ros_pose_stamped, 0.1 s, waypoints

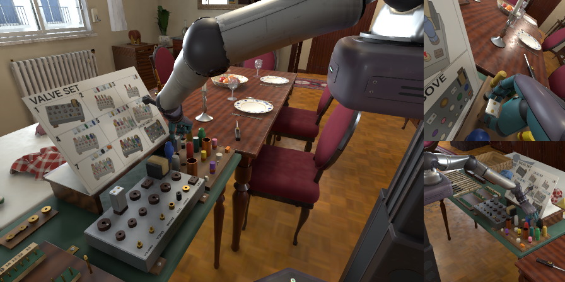R 644 -182 96, 18 0 -98, 0 -100 0, 27, tips 15 26 124, 24 67 125, 6 68 125, -10 40 60, -21 40 55. Base. Camera 183 541 558, 34 -81 -49, -92 -40 2
pose: {position: {x: 0.6443, y: -0.1824, z: 0.0960}, orientation: {x: 0.996, y: 0.000, z: 0.089, w: 0.002}}
gripper: {position: 0.0269}
thumb: {thumb_x: 0.0150, thumb_y: 0.0258, thumb_z: 0.1237}
index: {index_x: 0.0239, index_y: 0.0674, index_z: 0.1252}
middle: {middle_x: 0.0063, middle_y: 0.0679, middle_z: 0.1245}
ring: {ring_x: -0.0097, ring_y: 0.0398, ring_z: 0.0599}
little: {little_x: -0.0212, little_y: 0.0399, little_z: 0.0545}
base: {forward: 0.0000, left: 0.0000, turn_left: 0.000}

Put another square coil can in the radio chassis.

pose: {position: {x: 0.6408, y: -0.1654, z: 0.1709}, orientation: {x: 0.996, y: 0.000, z: 0.088, w: 0.002}}
gripper: {position: 0.0120}
thumb: {thumb_x: 0.0173, thumb_y: 0.0438, thumb_z: 0.1181}
index: {index_x: 0.0228, index_y: 0.0586, index_z: 0.1223}
middle: {middle_x: 0.0062, middle_y: 0.0591, middle_z: 0.1214}
ring: {ring_x: -0.0097, ring_y: 0.0408, ring_z: 0.0575}
little: {little_x: -0.0213, little_y: 0.0410, little_z: 0.0521}
base: {forward: 0.0004, left: 0.0002, turn_left: -0.001}
